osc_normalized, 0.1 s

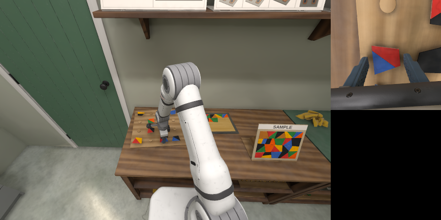R 501 185 815, 0 0 -100, 97 23 0, 61. Base. Camera 5 153 1568, 72 2 -70, 3 -100 0

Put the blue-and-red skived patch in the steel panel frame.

[0.000, 0.000, -0.007, 0.000, 0.000, 0.000, 0.17, 0.000, 0.000, 0.000]
